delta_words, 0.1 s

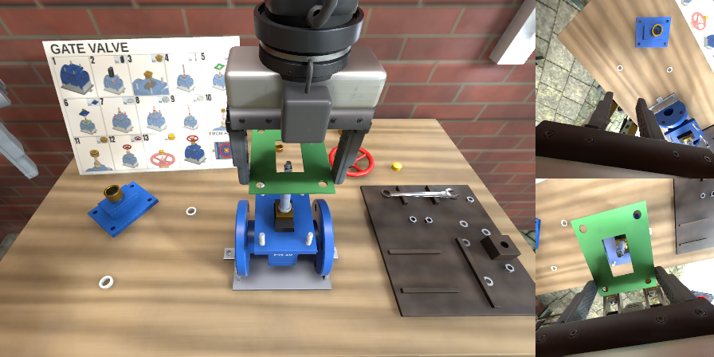R 26 203 189, 0 100 1, 100 0 1, 91. L -284 201 181, 0 100 1, 77 0 64, 37. Base. Head 0 49. Camera 475, 0 75 66, 100 0 0

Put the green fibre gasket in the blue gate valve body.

R down 19 tipaway 0 close 3 L right 0
